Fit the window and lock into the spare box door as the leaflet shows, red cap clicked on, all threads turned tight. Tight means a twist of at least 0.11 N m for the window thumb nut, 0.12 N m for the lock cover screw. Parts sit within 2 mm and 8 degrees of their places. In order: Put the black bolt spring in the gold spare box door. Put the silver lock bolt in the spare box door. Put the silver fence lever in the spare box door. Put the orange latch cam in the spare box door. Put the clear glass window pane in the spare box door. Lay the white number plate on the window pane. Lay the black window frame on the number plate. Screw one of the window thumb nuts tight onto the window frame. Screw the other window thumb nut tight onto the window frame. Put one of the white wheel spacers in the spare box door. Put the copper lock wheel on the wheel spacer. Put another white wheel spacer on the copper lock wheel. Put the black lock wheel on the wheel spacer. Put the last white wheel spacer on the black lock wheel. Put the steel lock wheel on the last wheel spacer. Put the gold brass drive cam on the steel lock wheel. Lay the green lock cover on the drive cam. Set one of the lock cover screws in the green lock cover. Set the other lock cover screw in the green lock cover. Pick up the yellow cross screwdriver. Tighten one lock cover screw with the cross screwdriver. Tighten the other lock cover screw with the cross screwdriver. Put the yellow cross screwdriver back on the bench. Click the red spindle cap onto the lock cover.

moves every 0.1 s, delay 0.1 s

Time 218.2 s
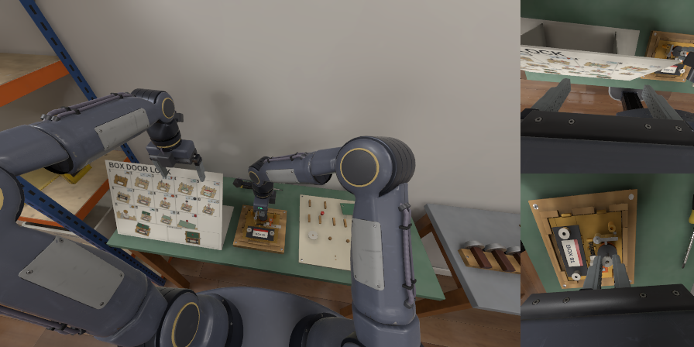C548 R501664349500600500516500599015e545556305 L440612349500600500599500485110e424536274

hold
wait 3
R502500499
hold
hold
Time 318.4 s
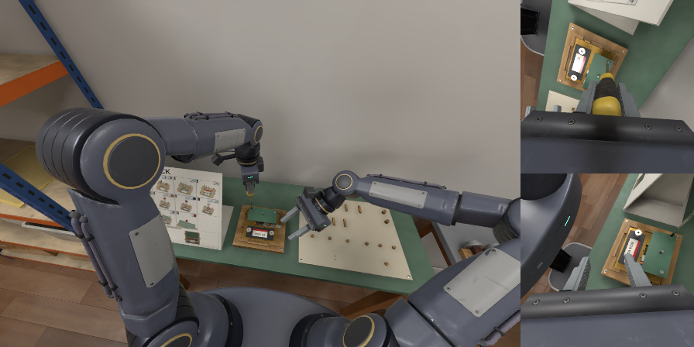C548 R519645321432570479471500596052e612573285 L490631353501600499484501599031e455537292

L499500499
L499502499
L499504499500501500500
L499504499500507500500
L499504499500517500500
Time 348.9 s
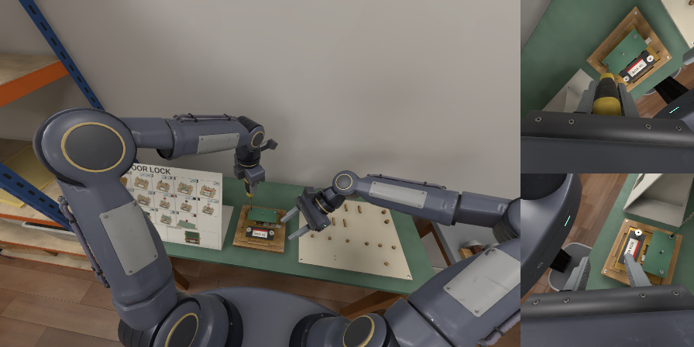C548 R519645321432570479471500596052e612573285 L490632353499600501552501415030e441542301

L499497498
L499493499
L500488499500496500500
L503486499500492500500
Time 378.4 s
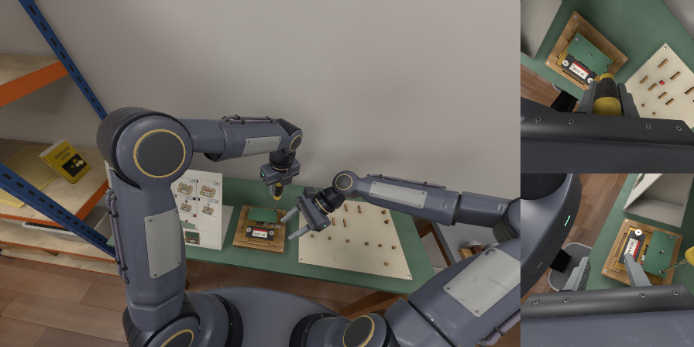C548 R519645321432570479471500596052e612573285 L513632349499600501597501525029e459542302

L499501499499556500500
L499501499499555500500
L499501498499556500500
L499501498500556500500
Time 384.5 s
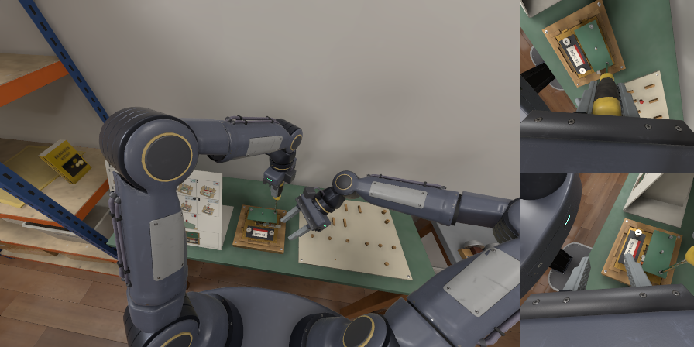C548 R519645321432570479471500596052e612573285 L513632349499600501575500567029e462541300

L499501498499556500500
L499501499499555499500
L499501499499554499500
L499501499499555500500
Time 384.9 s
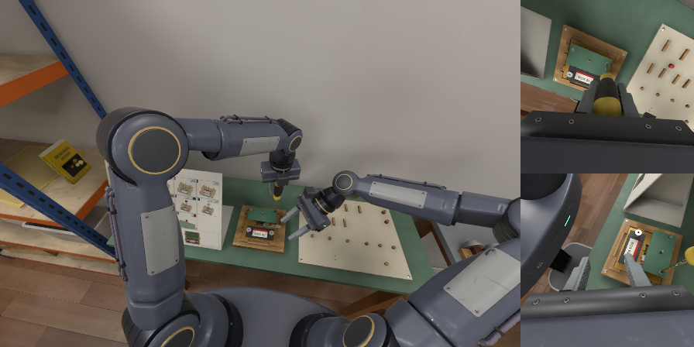C548 R519645321432570479471500596052e612573285 L513632349499600501600501495029e457543303

L499501499499556500500
L499501499499556500500
L499501499499556500500
L499501498500555500500
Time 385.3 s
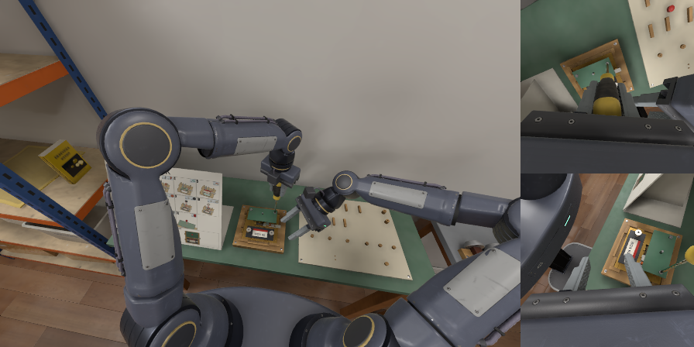C548 R519645321432570479471500596052e612573285 L513632349499600501574501433029e454544306

L499501499500554499500
L499501499499556499500
L499501499499555500500
L500501499500556500500
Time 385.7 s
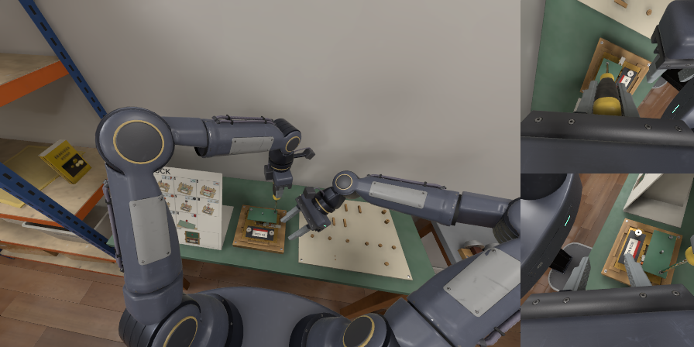C548 R519645321432570479471500596052e612573285 L513632349500600501506501400029e451546310

L499501499500555500500e489511513
L499501499499555499500
L499501499499556499500
L500501499499556500500
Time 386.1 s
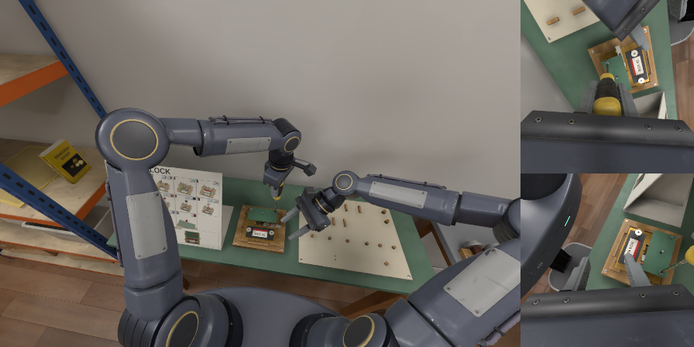C548 R519645321432570479471500596052e612573285 L513632349500600500428500431029e446551315

L500501499500556500500
L499501499499552499500
L499501499499534499500
L499501499500515499500
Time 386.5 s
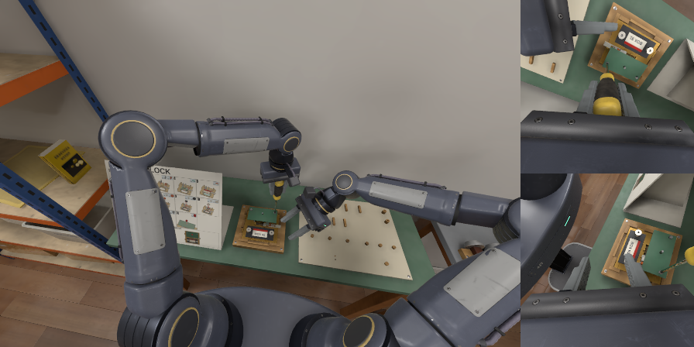C548 R519645321432570479471500596052e612573285 L513632349500600500401500487029e444554318

hold
hold
L500498499
L500496499499496500500
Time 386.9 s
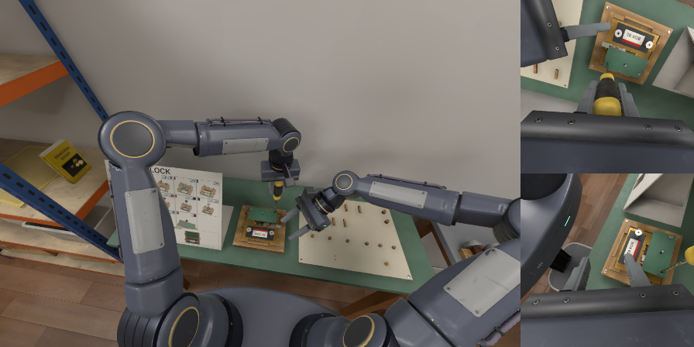C548 R519645321432570479471500596052e612573285 L513632349500600500400500493029e443554319

L500495499499478499500
L499497499500457499500
L499499499500446500500
L499499499500443501500
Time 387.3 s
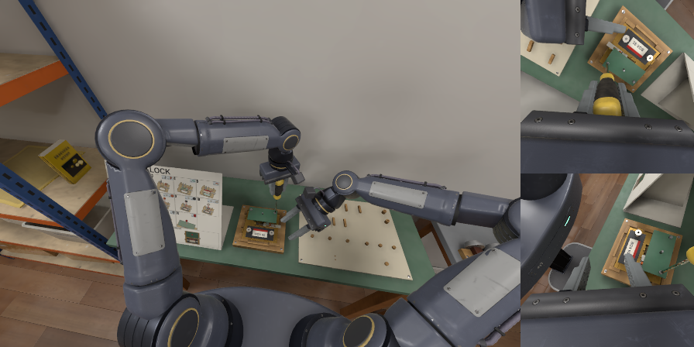C548 R519645321432570479471500596052e612573285 L513631349501600500416500446029e445551316

L499499499500443500500
L499499499501442500500
L499499499500442500500
L499499499500443500500e508495494
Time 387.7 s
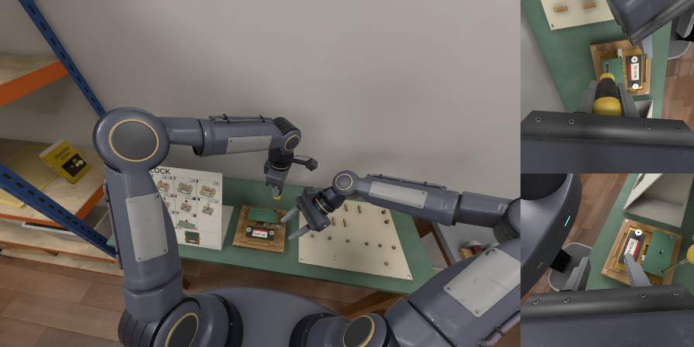C548 R519645321432570479471500596052e612573285 L513631349500600500470500404029e448548312

L500499500500443500500
L499499499500443500500
L499499499500443500500
L499499498500442500500
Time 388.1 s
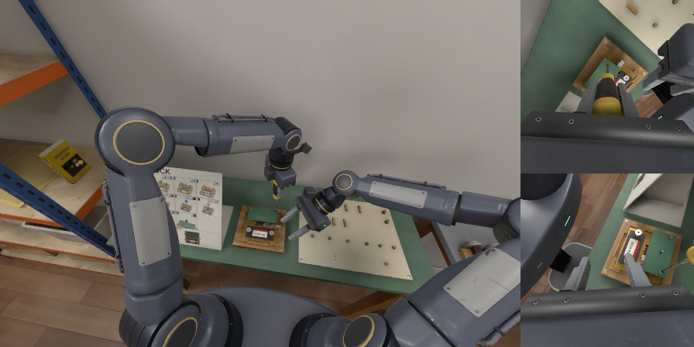C548 R519645321432570479471500596052e612573285 L513631349500600500558500419029e452545308

L500499499500444500500
L499499499500443500500
L499499499500444500500
L499499499500446500500
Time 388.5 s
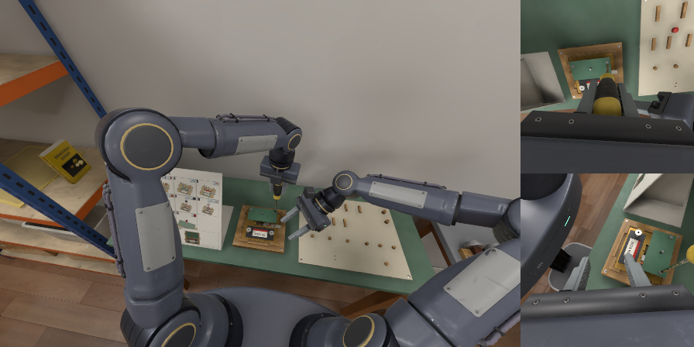C548 R519645321432570479471500596052e612573285 L513631349500600500597500476029e455543305

L499499499500466500500
hold
L499499499500498500500
hold
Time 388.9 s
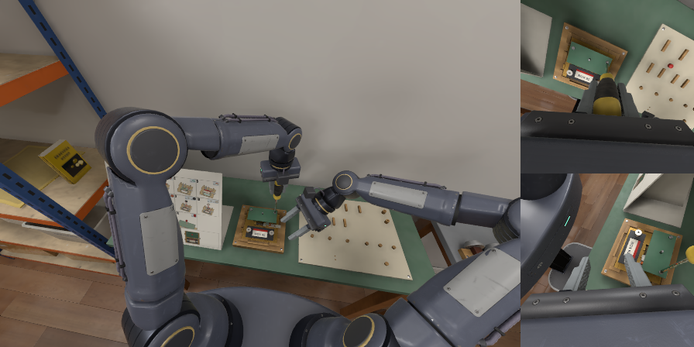C548 R519645321432570479471500596052e612573285 L513631349500600500599500515029e458542302

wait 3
L499501499
L499503500501501500500
L499503500501507500500
L499502499500517500500
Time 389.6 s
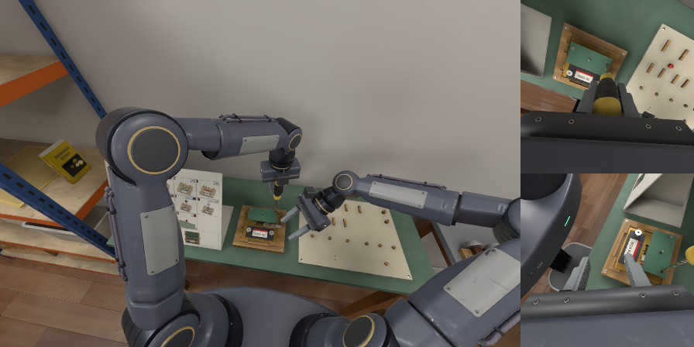C548 R519645321432570479471500596052e612573285 L513632349499600501599501514029e458542303

L499500499500532500500
L499500499500544500500
L499500499500552500500
L499500499499553500500
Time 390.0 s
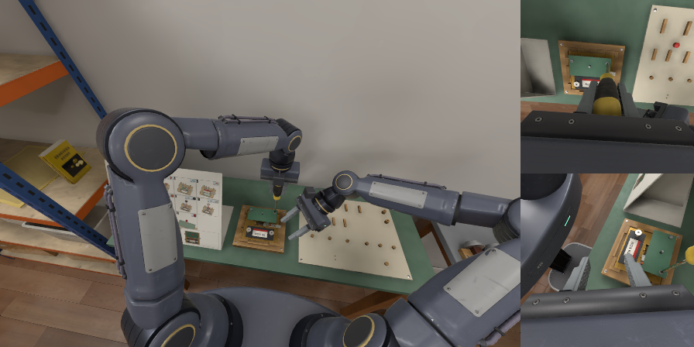C548 R519645321432570479471500596052e612573285 L513632349499600501597501474029e456543305

L499500499500554500500
L499500498500550500500
L499499499500492500500
hold
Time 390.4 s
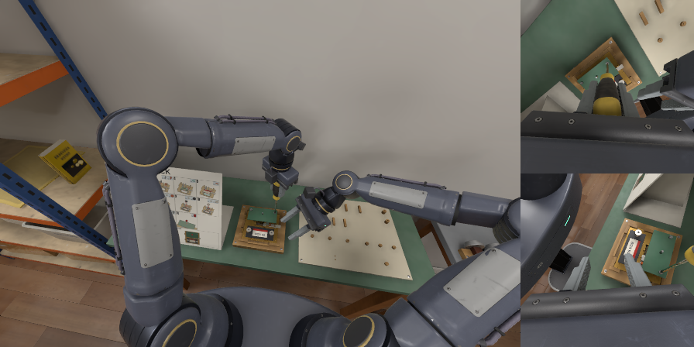C548 R519645321432570479471500596052e612573285 L513632349500600501553501415029e453545307

hold
hold
L499499499500499500500
hold
L499500499500504500500
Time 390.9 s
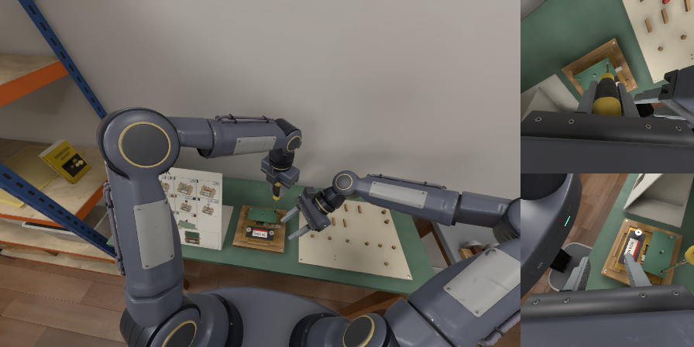C548 R519645321432570479471500596052e612573285 L513632349500600501573501432029e454544307

L499500499500509500500
L499501499500511500500
L499501499500511500500
L499501499500507500500
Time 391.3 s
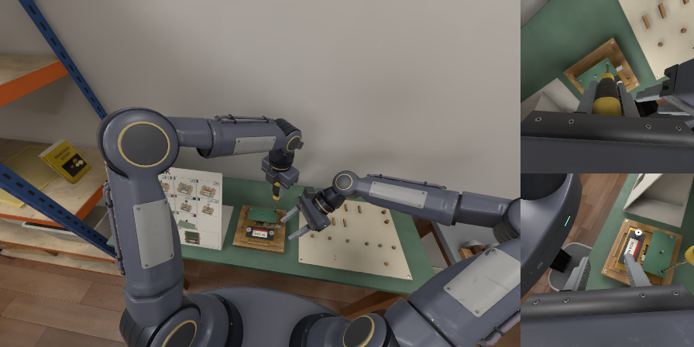C548 R519645321432570479471500596052e612573285 L513632349500600501565501424029e453545307

hold
L499501499500501500500
hold
R499499499500500500510
L499501498500498500500
L499500498500495500500
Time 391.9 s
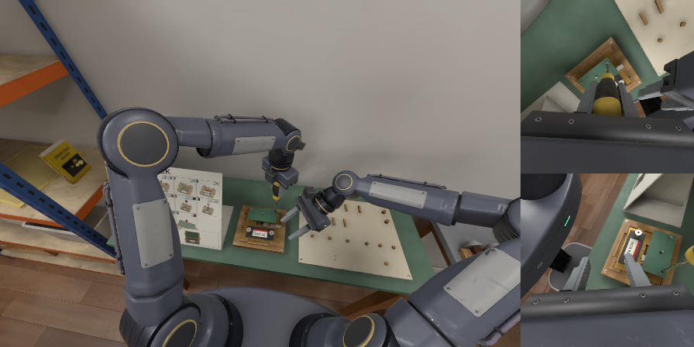C548 R519645321432570479471500596052e612573285 L513632350500600500562500422029e453545307

L499500499500495500500
R500499499 L500499499500496500500
R502492501500503500500 L500496499
R504483502500506500500 L499493499
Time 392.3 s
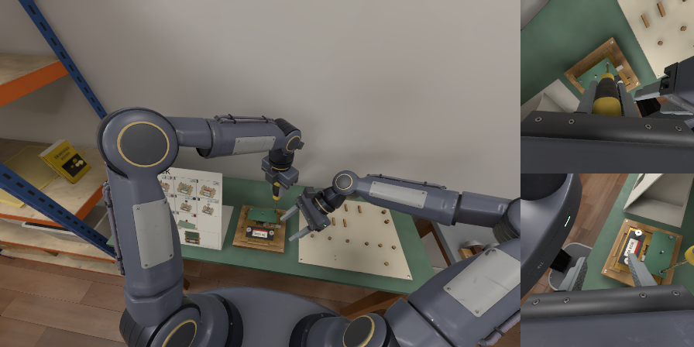C548 R519645321432570479471500596062e612573285 L513632349500600500566500425029e453545307

R508468505500512500500 L499487498
R512456507500516500500 L499483498499500499500
R515449509500520500500 L499484493496496496500
R515449509500520500500 L498490488493490493500
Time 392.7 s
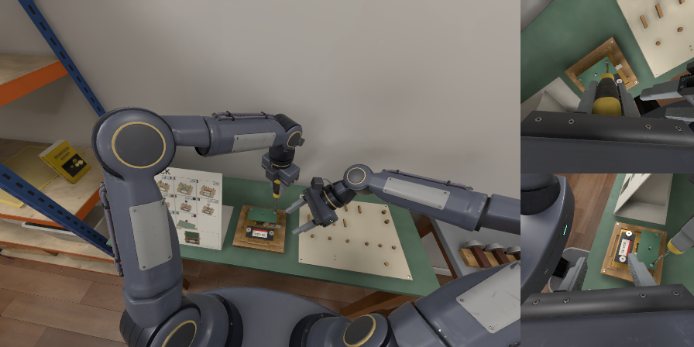C548 R523633324430570490485500599062e611564274 L513628349500600500567500426029e452544306

R512455509500518500500 L497500481488483487500
R507464509500515500500 L497508477485478482500
R496484507500510500500 L496512475484475478500
R486502505500505500500 L497512475486474477500
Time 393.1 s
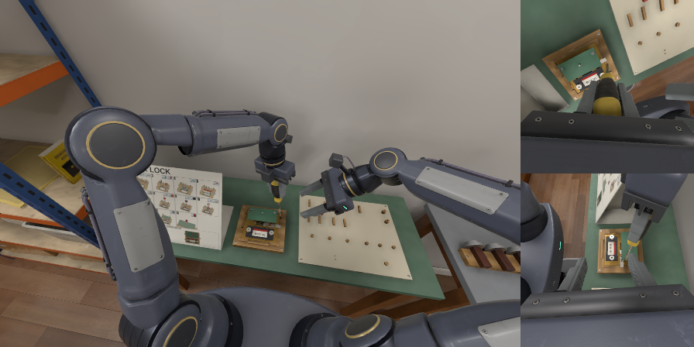C548 R528616328430571508511500599062e605552257 L512627343518597487579478443029e445543304

R480515503 L498511477489475476500
R479519502 L498510479491476477500
R482517501 L498507484494481481500
R486513501 L498504489497488488500
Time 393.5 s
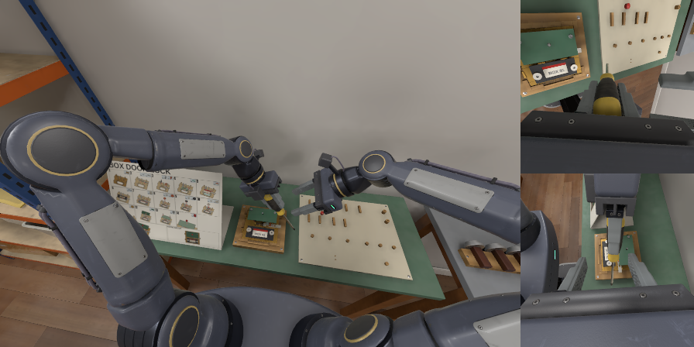C548 R521619330430571511515500599062e604552262 L512632334554583484580444478029e431542298

R492507500 L499502494499494494500
R497503500 L499501498499498498500
hold
L500499499
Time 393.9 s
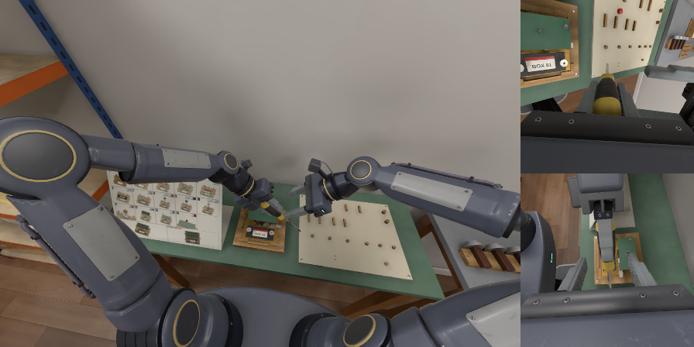C548 R518623330430571511515500599062e604554267 L511634331564576488575435490029e427542296

R499500499
R494505500
R488511501
R483517502
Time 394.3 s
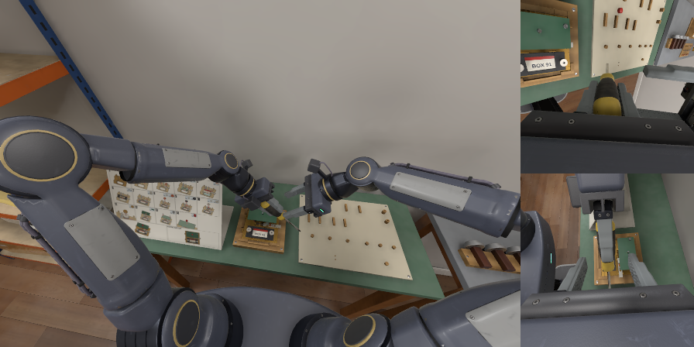C548 R516625331430571511515500599062e604555270 L512634331564576488575435489029e427542296

R480520502
R482517501
R488511500
R495505499
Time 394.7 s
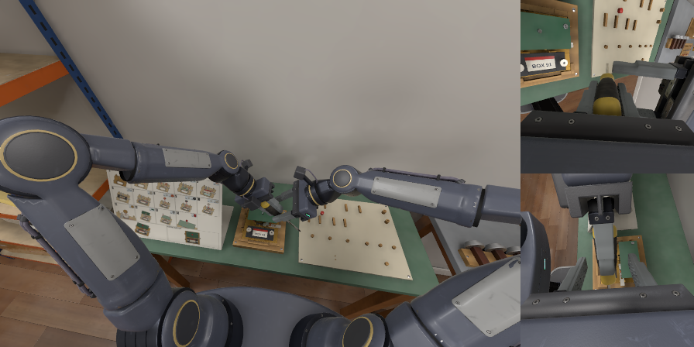C548 R510632332430571511515500599062e603557277 L512634331564576488575435489029e427542296

hold
hold
R500499499500501500460
R500499499500501500460
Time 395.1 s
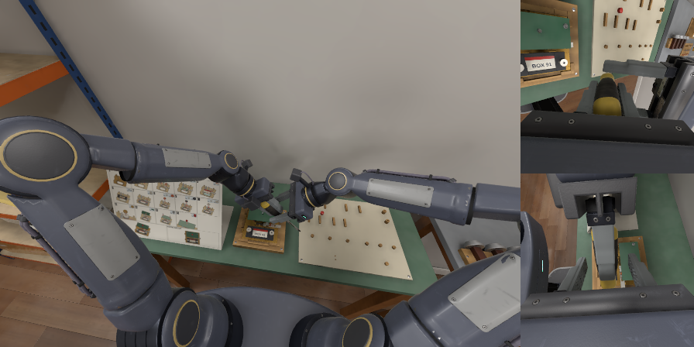C548 R508633332430571511516500599062e602557279 L512634331564576488575435489029e427542296

R500500499500500500460
hold
R499500499500500500460
R499499499501500500466
